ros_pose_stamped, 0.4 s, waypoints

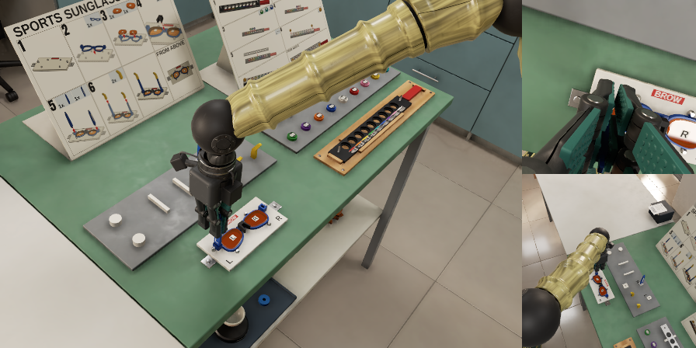R 747 -229 64, 1 1 -100, -22 -98 -1, 5. Camera 446 314 802, 27 -67 -70, -88 -46 10
pose: {position: {x: 0.7475, y: -0.2295, z: 0.0635}, orientation: {x: -0.994, y: 0.111, z: -0.003, w: 0.004}}
gripper: {position: 0.0046}

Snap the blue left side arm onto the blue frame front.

pose: {position: {x: 0.7476, y: -0.2298, z: 0.0550}, orientation: {x: -0.994, y: 0.111, z: -0.003, w: 0.003}}
gripper: {position: 0.0001}
